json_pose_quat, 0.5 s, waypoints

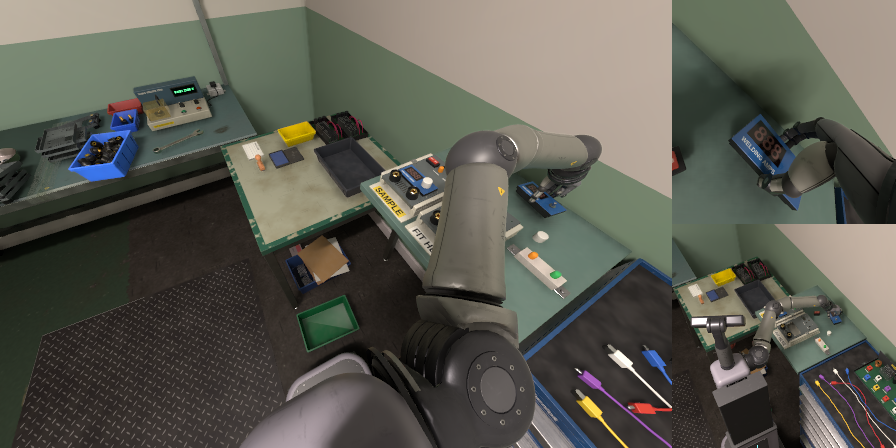R 249 -733 44, 0 0 -100, -11 -99 0, 48, tips 13 10 104, 20 71 105, 5 71 105, -9 34 50. Base. Head -26 54. Camera 116 -36 504, 53 -25 -81, -44 -90 0
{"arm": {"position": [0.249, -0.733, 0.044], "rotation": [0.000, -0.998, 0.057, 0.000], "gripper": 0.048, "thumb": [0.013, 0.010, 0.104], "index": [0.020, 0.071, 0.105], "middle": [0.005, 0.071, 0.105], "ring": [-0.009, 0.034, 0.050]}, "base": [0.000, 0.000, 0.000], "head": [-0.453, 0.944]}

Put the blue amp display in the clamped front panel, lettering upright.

{"arm": {"position": [0.260, -0.629, 0.092], "rotation": [-0.003, -1.000, 0.030, 0.000], "gripper": 0.034, "thumb": [0.015, 0.034, 0.099], "index": [0.019, 0.060, 0.105], "middle": [0.005, 0.058, 0.103], "ring": [-0.009, 0.035, 0.048]}}
